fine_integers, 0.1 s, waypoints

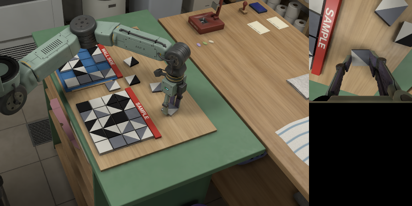R 783 -144 36, 0 0 -100, 91 42 0, 47. Base. Camera 192 -1008 1081, 37 61 -70, 89 -45 8
78346,-14406,3618,-16944,-26451,-38,4722,0,0,0

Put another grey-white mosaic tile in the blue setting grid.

78347,-14406,4618,-16946,-26460,-41,4171,81,72,9
